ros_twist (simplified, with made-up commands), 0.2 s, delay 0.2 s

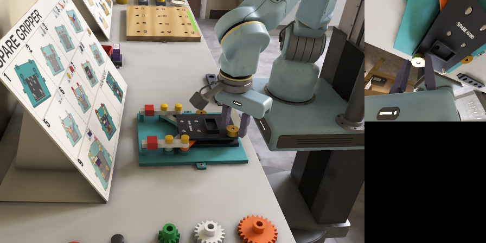R 380 398 904, 0 1 -100, 71 -71 -1, 31. Camera 583 1030 1337, -14 -82 -55, -99 12 7

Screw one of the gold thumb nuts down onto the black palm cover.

twist: {linear: {x: 0.006, y: 0.023, z: 0.007}, angular: {x: 0.01, y: 0.00, z: 1.80}}
gripper: {position: 0.030}
